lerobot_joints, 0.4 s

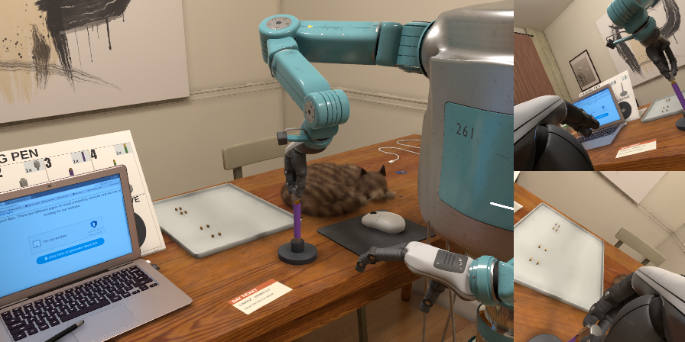R joints 107 51 -123 136 -102 106 9, 324 -316 161, 4 -3 -100, -20 -98 2, 8, tips 15 34 124, 24 56 126, 6 58 125. L joints 26 52 -66 125 -2 -8 60, 342 27 113, 12 -66 -74, -61 54 -58, 96, tips 15 12 123, 21 -106 124, 4 -106 125. Torso joints 296. Base. Camera 823 566 535, -40 -86 -31, -90 43 -4
{"right_j1.pos": 107.3, "right_j2.pos": 50.7, "right_j3.pos": -122.9, "right_j4.pos": 136.0, "right_j5.pos": -101.7, "right_j6.pos": 106.2, "right_j7.pos": 9.0, "right_grip.pos": 8, "right_thumb_x.pos": 14.9, "right_thumb_y.pos": 34.2, "right_thumb_z.pos": 124.5, "right_index_x.pos": 23.8, "right_index_y.pos": 55.9, "right_index_z.pos": 125.6, "right_middle_x.pos": 6.1, "right_middle_y.pos": 57.8, "right_middle_z.pos": 124.7, "left_j1.pos": 25.9, "left_j2.pos": 52.4, "left_j3.pos": -66.3, "left_j4.pos": 124.6, "left_j5.pos": -2.0, "left_j6.pos": -8.2, "left_j7.pos": 59.6, "left_grip.pos": 100, "left_thumb_x.pos": 15.2, "left_thumb_y.pos": 12.0, "left_thumb_z.pos": 123.1, "left_index_x.pos": 21.2, "left_index_y.pos": -105.7, "left_index_z.pos": 124.2, "left_middle_x.pos": 4.1, "left_middle_y.pos": -106.2, "left_middle_z.pos": 125.3, "t1.pos": 295.7, "forward.pos": 0.0, "left.pos": 0.0, "turn_left.pos": 0.0}

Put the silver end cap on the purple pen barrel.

{"right_j1.pos": 106.5, "right_j2.pos": 50.4, "right_j3.pos": -123.3, "right_j4.pos": 135.5, "right_j5.pos": -102.7, "right_j6.pos": 105.7, "right_j7.pos": 9.1, "right_grip.pos": 0, "right_thumb_x.pos": 16.8, "right_thumb_y.pos": 45.1, "right_thumb_z.pos": 121.3, "right_index_x.pos": 22.5, "right_index_y.pos": 49.1, "right_index_z.pos": 123.9, "right_middle_x.pos": 5.6, "right_middle_y.pos": 53.3, "right_middle_z.pos": 122.9, "left_j1.pos": 25.8, "left_j2.pos": 52.4, "left_j3.pos": -66.3, "left_j4.pos": 124.6, "left_j5.pos": -2.0, "left_j6.pos": -8.1, "left_j7.pos": 59.6, "left_grip.pos": 100, "left_thumb_x.pos": 15.2, "left_thumb_y.pos": 12.0, "left_thumb_z.pos": 123.1, "left_index_x.pos": 21.2, "left_index_y.pos": -105.7, "left_index_z.pos": 124.2, "left_middle_x.pos": 4.1, "left_middle_y.pos": -106.2, "left_middle_z.pos": 125.3, "t1.pos": 295.7, "forward.pos": 0.2, "left.pos": 0.2, "turn_left.pos": 0.0}
